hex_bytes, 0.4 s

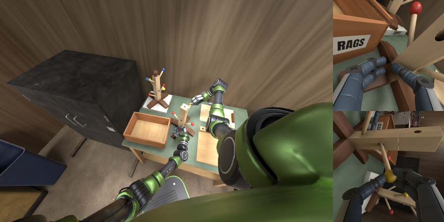R 204 671 576, -89 35 -28, -29 -93 -22, 11, tips 0 -13 144, 12 16 145, -12 14 145. L 96 820 430, -23 40 89, 79 -45 41, 10, tips 0 14 145, 12 -13 147, -12 -13 147. Camera 882, 0 80 60, 100 0 0

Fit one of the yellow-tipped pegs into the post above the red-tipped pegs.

8528B085F9767D8709FFF800800800800800800800800800800801800800800800DD7800800800800800800800800800
